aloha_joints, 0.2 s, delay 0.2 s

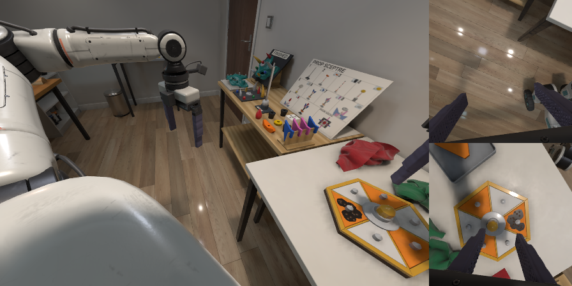R joints 112 15 -109 54 -65 92 23, 585 -138 183, -1 0 -100, -24 97 0, 58. L joints -16 109 22 110 109 -88 26, 377 420 152, 0 0 -100, 0 -100 0, 128. Torso joints 270. Base. Camera 133 57 469, 56 52 -64, 68 -74 0
[-0.287, 1.899, 0.388, 1.912, 1.895, -1.544, 0.448, 1.00, 1.952, 0.255, -1.905, 0.945, -1.132, 1.613, 0.399, 0.45, 0.270, 0.000, 0.000, 0.000]

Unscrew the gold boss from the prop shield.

[-0.287, 1.899, 0.388, 1.912, 1.895, -1.545, 0.448, 1.00, 1.866, 0.254, -1.996, 0.915, -1.133, 1.488, 0.995, 0.45, 0.270, 0.000, 0.000, 0.000]
